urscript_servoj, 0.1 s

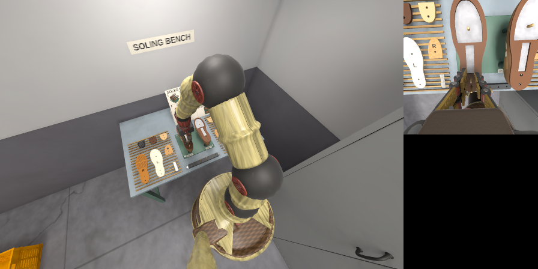R joints -8 8 33 109 0 30 8, 486 64 155, 0 0 -100, -1 -100 0, 18. Torso joints 286. Base. Camera 40 164 955, 48 -22 -85, -41 -91 0
servoj([-0.1388, 0.1481, 0.5731, 1.8940, -0.0013, 0.5222, 0.1474])
rq_move(220)
set_torso([0.286])
set_base([0.000, 0.000, 0.0000])

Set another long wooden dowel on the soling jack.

servoj([-0.1369, 0.1413, 0.5686, 1.8962, -0.0009, 0.5311, 0.1454])
set_base([0.000, 0.000, -0.0004])
